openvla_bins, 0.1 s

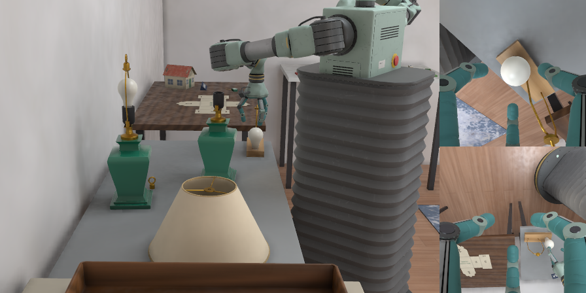R 521 -461 2307, -1 95 30, -55 25 -80, 56, tips 0 -36 146, 31 18 146, -31 18 146. L 141 -108 2177, 0 96 29, -98 -6 19, 76, tips 0 46 147, 39 -23 147, -40 -23 147. Base. Camera 1421, 1 -95 -30

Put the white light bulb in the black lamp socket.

128 128 128 128 128 128 100 128 128 128 128 128 128 128 128 128 128 129 129 128 128 128 137 128 128 128 128 128 128 128 128 128 128 128 128
